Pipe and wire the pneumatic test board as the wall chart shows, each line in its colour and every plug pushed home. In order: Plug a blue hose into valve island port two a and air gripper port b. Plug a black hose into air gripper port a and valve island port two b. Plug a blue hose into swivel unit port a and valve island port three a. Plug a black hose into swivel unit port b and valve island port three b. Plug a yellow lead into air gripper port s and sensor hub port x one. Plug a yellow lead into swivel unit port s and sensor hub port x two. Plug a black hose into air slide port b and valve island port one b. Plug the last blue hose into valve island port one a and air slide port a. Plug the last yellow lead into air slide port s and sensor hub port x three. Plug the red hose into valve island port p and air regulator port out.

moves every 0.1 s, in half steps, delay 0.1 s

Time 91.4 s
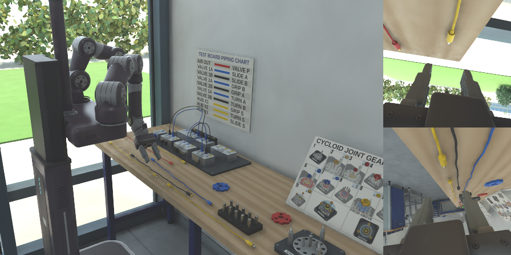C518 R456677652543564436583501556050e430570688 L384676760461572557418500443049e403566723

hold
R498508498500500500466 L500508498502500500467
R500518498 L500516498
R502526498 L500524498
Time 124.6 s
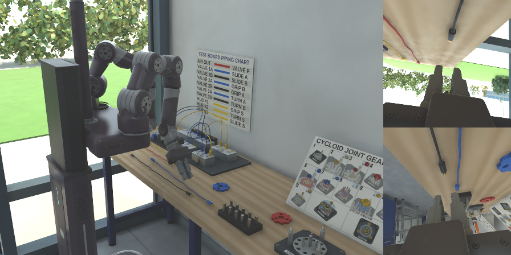C518 R495679608539575446581500558016e476566646 L422677713455564562419500441016e441572675

R500530498 L500530500
R500534500502500500500 L500532500500498500500
R498532500 L500530498
R498526498 L500526498498498500500
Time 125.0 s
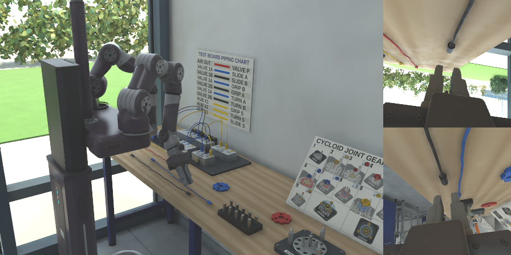C518 R496686608538575446581500558016e477573647 L423684714454564562420500440016e443578676

R498522500 L498522500
R500524502 L498524500
R500528500 L498528500
R498526498 L500526498
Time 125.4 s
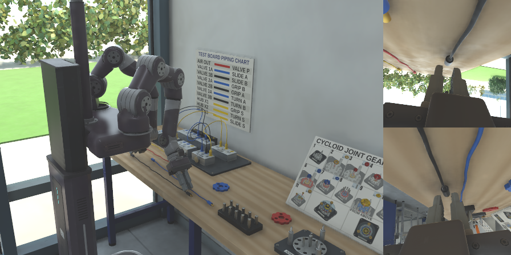C518 R496692608538575446581500558016e477579647 L423690714453564561420499439016e444584677

R498520500 L498520498
R498512500 L498512500
hold
hold
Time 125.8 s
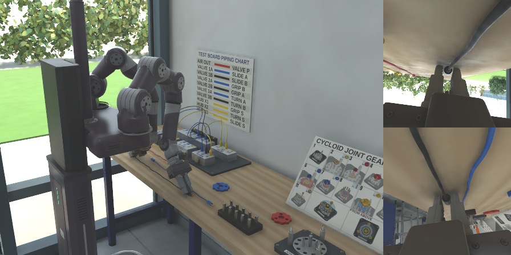C518 R496695608539575446581500558015e478583648 L423693714453564561420500439016e445588677

R498506500502500500485 L498502500500500500484
hold
hold
hold
hold
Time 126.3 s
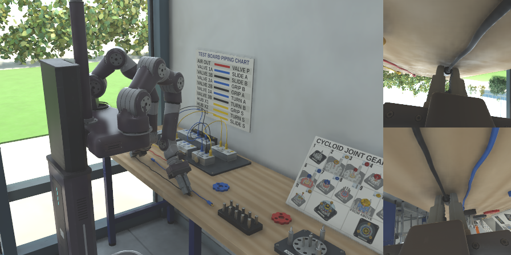C518 R495695608539575446581500558012e477583648 L423693714454564562420500440012e445588676

hold
R502494502 L498492498
R500480508504502501500 L500478498496500499500
R497458522510506502500 L507456508495494493500
R495444542516512502500 L512444519493488484500
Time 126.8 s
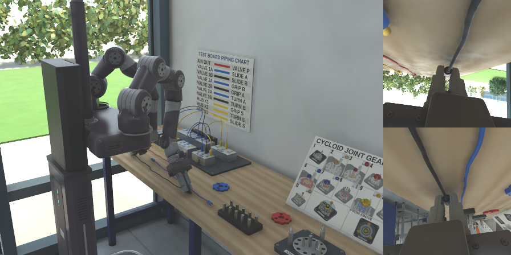C518 R496692609537577448582499557012e477580648 L423690714454565560421500439012e444586677

R495442567526520502500 L519444533487484475500
R495446587536524504500 L523448546483480467500
R497450596542526505500 L527450553482478461500
R501450598544526506500 L531450554483478457500
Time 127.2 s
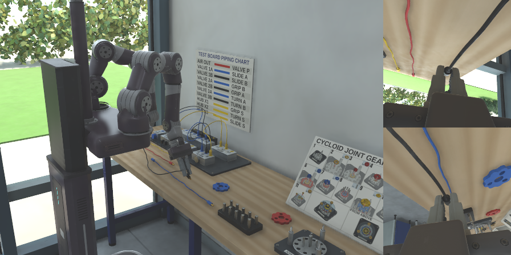C518 R495680625529587461589489543012e475562645 L428678722463581546430509429012e437567687

R501448598545522508500 L531450554483480455500
R501448598547520508500 L531450554486480454500
R502448601548518506500 L533448554486478452500
R503448599546514506500 L535448555486478452500
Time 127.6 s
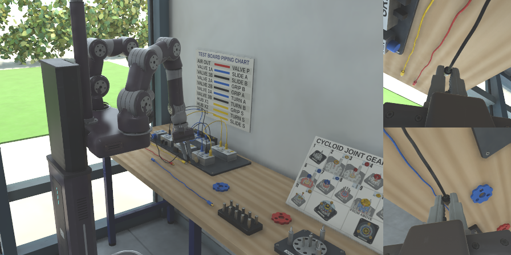C518 R495669647521597488596482523012e474547639 L434667735488594531448521417012e423551697

R498458584539508507500 L528458549489482459500
R493468568533504507500 L519470543491486467500
R492474562529502506500 L516474540492488472500
R485484560525502508500 L515482544491488475500
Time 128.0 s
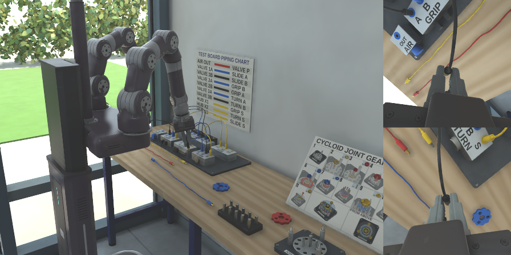C518 R495660666516597516598482511012e471539635 L440658746515596522467526409012e418539712

R475492558523500507500 L510494547491488477500
R469496559525500510500 L508502549491490477500
R461498563526506512500 L508502555489490477500
R453502574530512513500 L507504563487490475500
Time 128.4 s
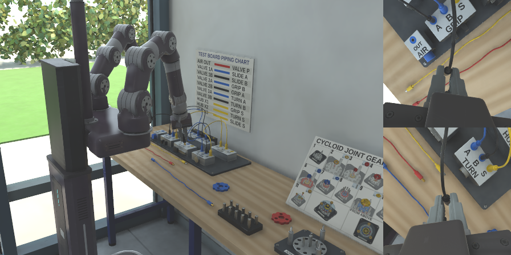C518 R490659677511595530599486508012e469540635 L442659756527595517478523405012e416539723

R449504581534520514500 L505508571485492474500
R452504579534526514500e460552485 L506508573487494477500e479528530
R461504573533528509500e460560479 L514510567486494479500e487526522
R474508564529528506500e464564480 L529510562486496479500e489530520
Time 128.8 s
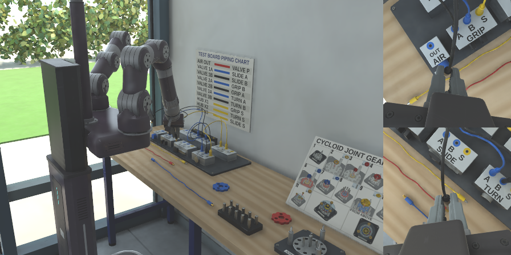C518 R480661695509586550599496489012e462549634 L443661771543590508487515402012e409547733

R493512552526528504500 L549514556486500480500
R511516543523528499500e486552507 L571520550484504480500
R524520538519530496500e496534536 L584524547488504481500
R533522536520530494500 L590524549491502484500
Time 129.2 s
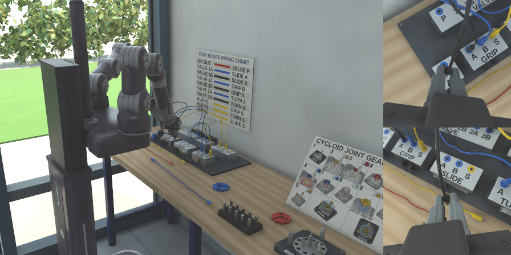C518 R481665708523575562593501464012e457563635 L457666784556583495487503401012e411568742

R532520532518528492500 L590520538493502486500
R528518531516524491500 L587516523497500487500
R525516526512518492500 L582512502500498492500
R520512523505510495500 L575508478
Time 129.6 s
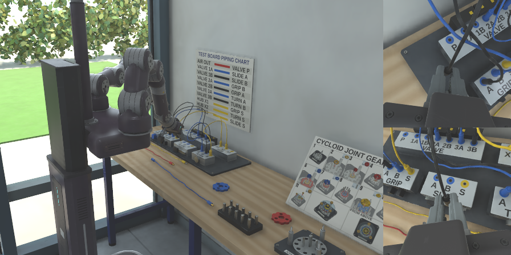C518 R487669715537567564586501450012e456570641 L473670790562578491486499401012e417582743

R516508520 L568504462501500496500
R514508520 L564502453500500498500
R512508519 L560502450
R512508521 L560502450
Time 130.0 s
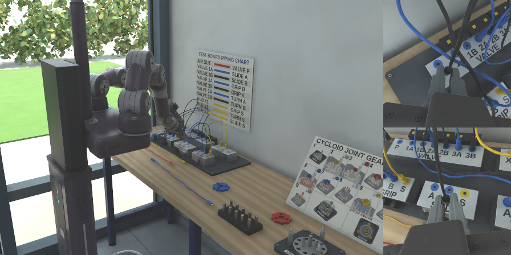C518 R491672720540566564585500447012e458574646 L488672782563577491487500401012e425584740

R514508520 L560502452
R514508520502500500500 L558504451
R511506515 L546502461
R507504508 L531498472
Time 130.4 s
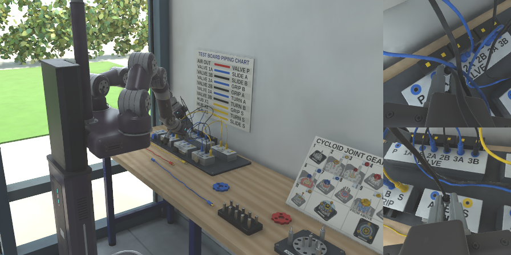C518 R494674725539566564585500447012e459578649 L501673772563577491487500401012e434583735

R501498504 L516496485
L506498493
hold
hold
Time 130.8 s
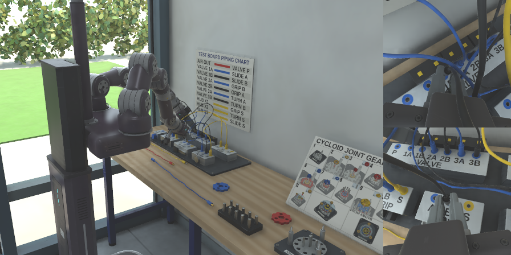C518 R494674726539566564585501447012e460580650 L504673770563577491486500401012e437583733

hold
hold
L499496496
R503496497 L501494496
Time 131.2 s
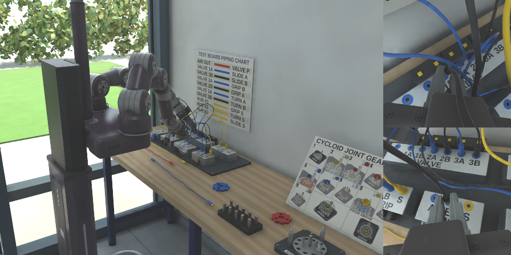C518 R494674726539566564585501447012e460580649 L504673770563577491486500401012e437583733

hold
R501498496 L499496496
L499498496
hold
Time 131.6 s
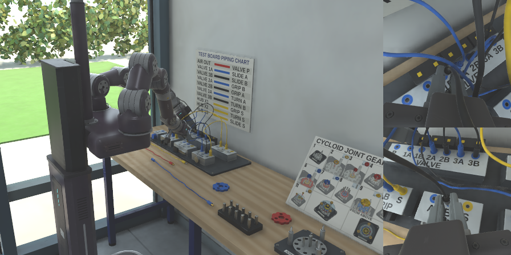C518 R495674726539566564585501447012e460579649 L504673770563577491487500401012e437583733

L498500498
R502506500500500498500 L496508501
R505514503 L491516504502500498500
R505516503 L493518503
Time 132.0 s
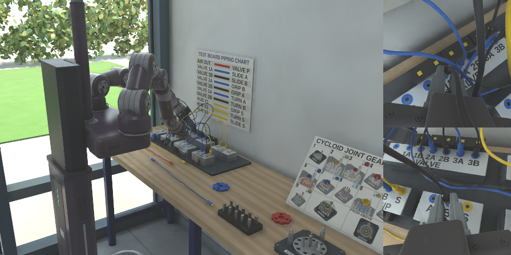C518 R495676726540566564585500447012e460580650 L504674770563577491486500401012e437584733

R502514500 L498518498
R499514496 L499514496
R499512496 L498512498
R499512496 L498512498
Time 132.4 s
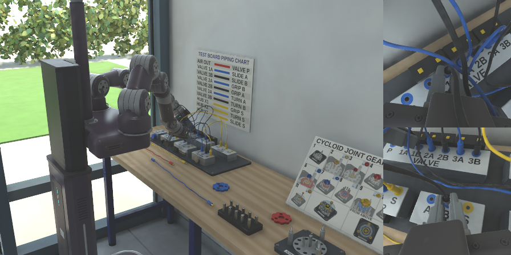C518 R496678727540565565585500447012e461584651 L503677771564576492486501401012e436587734

hold
hold
hold
R499514496 L498514498
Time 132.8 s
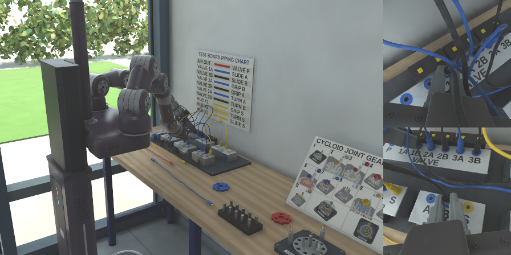C518 R496679727540564565585500447012e461585651 L503678771564576492486501401012e436588734

R497522493 L497524497
R497528493 L495528497
R497530493 L495530497
R497528493 L497524497
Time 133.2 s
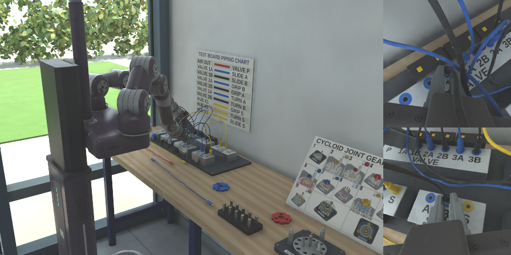C518 R495681727541563566585500447012e461587651 L503680771565575492486501401012e436590734

R497522493493500503500 L498522498
R499512496 L498514498
R499504496 L501504496
R499502496 L501502496
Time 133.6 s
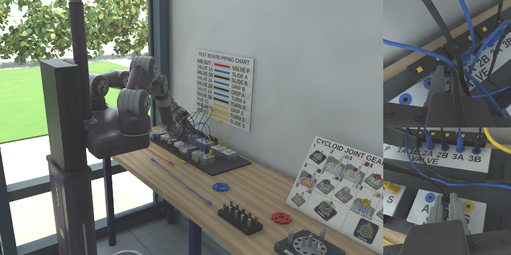C518 R495681727541564565585499447012e461587651 L503680771565576492486501401012e436590734

hold
hold
hold
hold
hold
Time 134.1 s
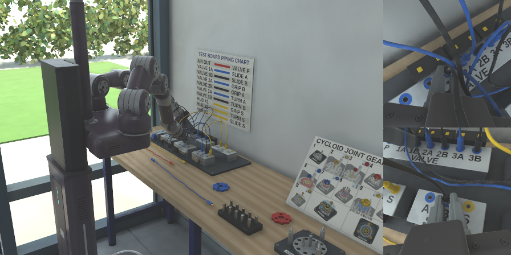C518 R496681727541565564585499447012e461586651 L503680771564576492486501401012e436589734

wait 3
R499502496500500502510 L499502496500500500510
R499502496500500502507 L499502496500500500507
R500498498
L500496498
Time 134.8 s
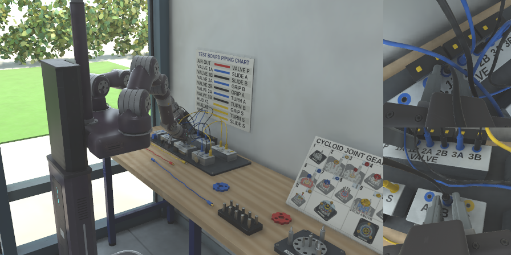C518 R496681727540565564585500447019e461586651 L503680770564576492486501401022e436589734

R497490493 L497490497
R492482488 L490478498
R488468481498496500500 L478462505
R482454471496490499500 L464450515
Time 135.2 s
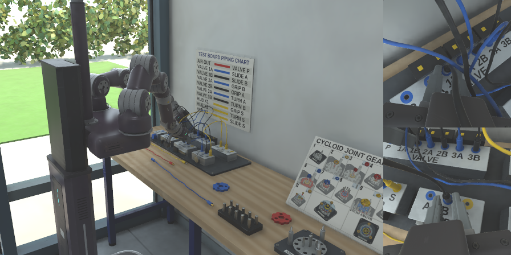C518 R494677724539566564586499448019e460581649 L501676771564576492486501401019e435584734

R477456466492480500500 L449450528
R473468465488470499500 L435462545
R475480464484462497500 L428476558
R478486460481458494500 L424482565
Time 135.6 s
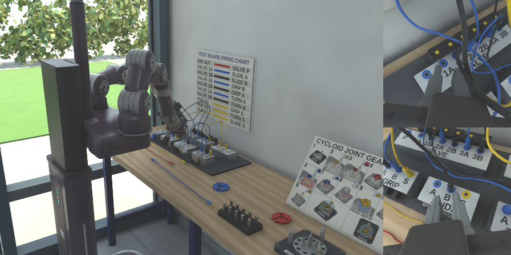C518 R489670718529570566593496464019e460573644 L489668779564576492486501401019e429579737

R485492456478460489503 L423484559502500500500
R497498450476462487500 L421482544503498503500
R504502446474462486503 L418480519507496506500
R509502443475462484500 L417480488512496509500
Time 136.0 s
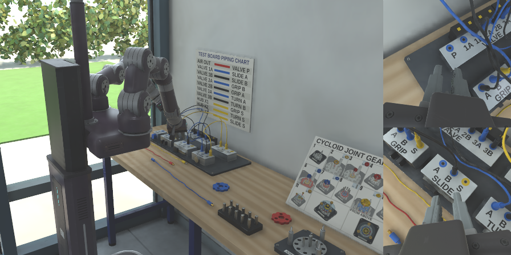C518 R487669708516579560599484495025e462567638 L472665791563577494487502401019e418579743

R514504436473464484505 L413480466513496513500
R518506426471466483500 L409478455511496515500
R521508413467472482505 L408478451510498519500
R526508401463478482500 L411480450511498523500
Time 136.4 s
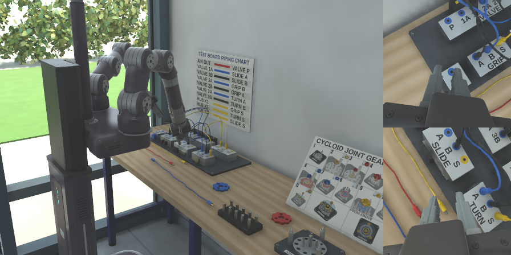C518 R490671691512589543592474528035e468558637 L450660783554584504490512401019e408558739

R527506395463486484506 L429486443513500525506
R528506393466496486500 L454494432514504530500
R530508392466506486506 L477500417515510536512
R530506390466512488500 L499506403516516540500
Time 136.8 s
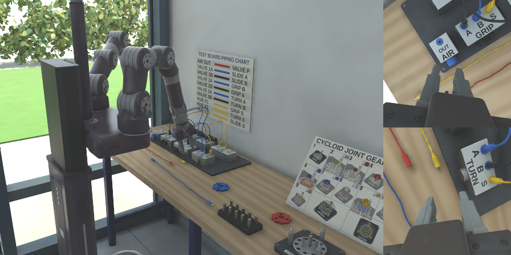C518 R495672672519595524588473539047e468555632 L439658772539591512487519403032e406547733

R531506388464514488503 L508510397517520545508
R531506388464512488500 L510512398516524547500
R529506386462510487500 L510512400514526546507
R529506388462506487500 L509512404514528546500
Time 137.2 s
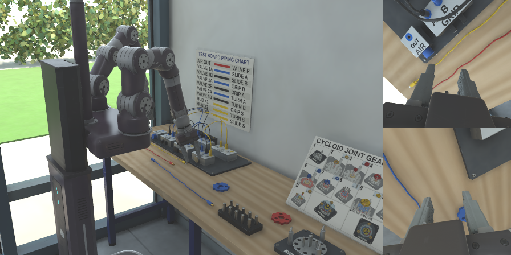C518 R503674645529595493589476538050e468556625 L442660749508597522462523410047e424539718

R529506388459504489500 L507516405514528548500
R529506388457502490500e526518504 L507522405514528548500
R529506390459498491500e531522507 L508526410515528544500e564520463
R529504388459498491500e533528501 L511530412517526543500e596556409
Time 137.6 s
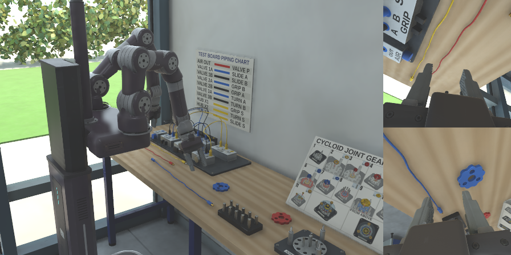C518 R508675624534589469588481543050e471558624 L444664732483593532440516422047e440542707

R527502389459498493500e537532500 L511532412521526544503e595568394
R527502389458496495500e542538497 L515528413522526540500e583574385
R525504395460496497500 L517530416523524534500e564574379
R520502410464496496500 L515528421522524529500
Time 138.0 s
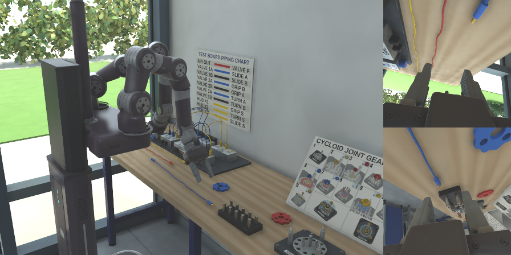C518 R515676600538575446586492550050e480564623 L448671712464578551423505437050e460556684

R513500433474496496500 L512524435520520523500
R506498462484498497500 L510516457513512515500
R502496484 L503510476507506508500
R501496496496500499500
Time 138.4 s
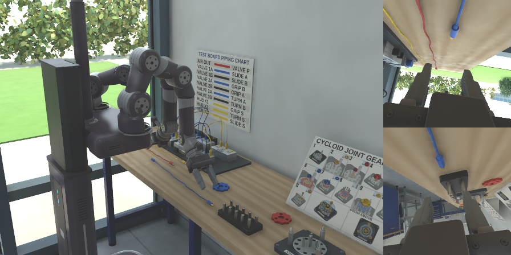C518 R517677588540565435585499552050e485571620 L451676699460564565415500447050e467570663

hold
hold
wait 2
R496498501
R495498503 L497500503
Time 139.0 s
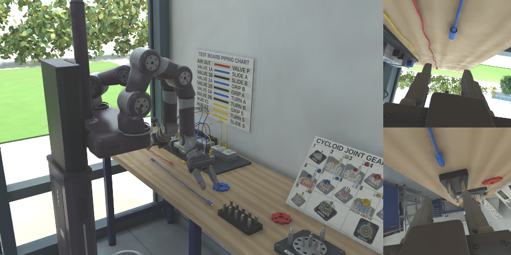C518 R518677587540564435585500552050e485571620 L451676699460564565415500447050e467571661

hold
hold
hold
R498508500500500500466 L498508500500500500465
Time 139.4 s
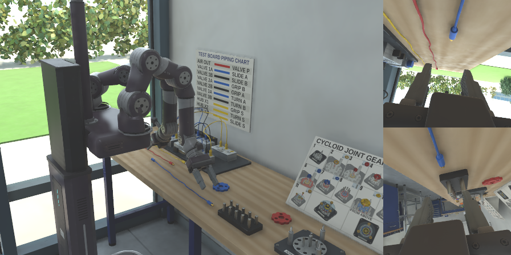C518 R518677588540564435585500552050e485571620 L451676700460564565415500447050e467571661

R498518502 L500518500
R498524502 L500524500
R498530502 L498530500
R498532502 L498532500
